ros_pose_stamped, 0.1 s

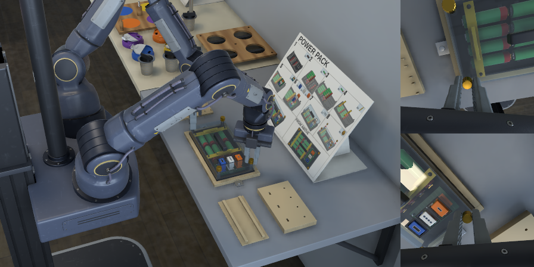R 511 -146 56, 0 0 -100, 80 -60 0, 15. L 408 75 56, 0 0 -100, -30 -96 0, 15. Base. Camera -120 -1261 1169, 30 72 -63, 93 -37 2
right_pose: {position: {x: 0.5106, y: -0.1465, z: 0.0555}, orientation: {x: 0.893, y: 0.450, z: 0.001, w: 0.001}}
right_gripper: {position: 0.0150}
left_pose: {position: {x: 0.4076, y: 0.0752, z: 0.0563}, orientation: {x: 0.989, y: -0.149, z: 0.001, w: 0.001}}
left_gripper: {position: 0.0149}
base: {forward: 0.0000, left: 0.0000, turn_left: 0.000}

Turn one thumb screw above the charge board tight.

right_pose: {position: {x: 0.5100, y: -0.1469, z: 0.0548}, orientation: {x: 0.981, y: 0.193, z: 0.001, w: 0.001}}
right_gripper: {position: 0.0089}
left_pose: {position: {x: 0.4076, y: 0.0753, z: 0.0557}, orientation: {x: 0.913, y: -0.407, z: 0.000, w: 0.001}}
left_gripper: {position: 0.0089}
base: {forward: 0.0000, left: -0.0002, turn_left: 0.000}
